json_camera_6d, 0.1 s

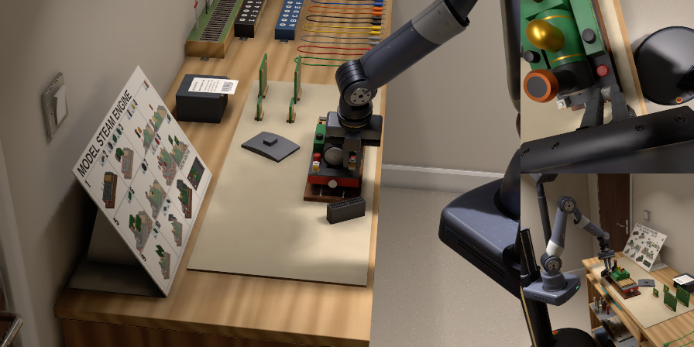R 193 -27 1821, 5 65 75, 99 8 -13, 13. Base. Camera 1904, 0 -84 -54
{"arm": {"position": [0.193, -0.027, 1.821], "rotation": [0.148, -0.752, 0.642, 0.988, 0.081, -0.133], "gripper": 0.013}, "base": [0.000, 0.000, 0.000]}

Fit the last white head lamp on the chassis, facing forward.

{"arm": {"position": [0.193, -0.025, 1.822], "rotation": [0.147, -0.752, 0.642, 0.988, 0.080, -0.133], "gripper": 0.000}, "base": [0.000, 0.000, 0.000]}
